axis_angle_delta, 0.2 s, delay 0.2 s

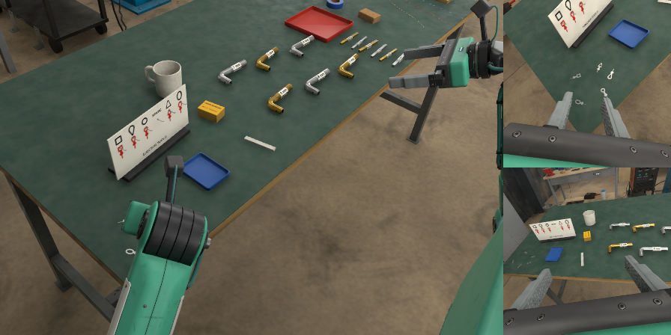R 387 -535 282, 90 12 -42, 12 -99 -2, 110. L 608 -43 139, 60 -37 -71, -77 -51 -38, 44. Camera 215 278 761, 38 -60 -71, -82 -56 4

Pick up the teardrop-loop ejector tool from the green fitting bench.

right position: 0.0 0.0 0.0; rotation: -0.36 -0.87 0.33 0.1
left position: 2.8 -7.0 -5.7; rotation: -0.47 0.83 0.28 18.4
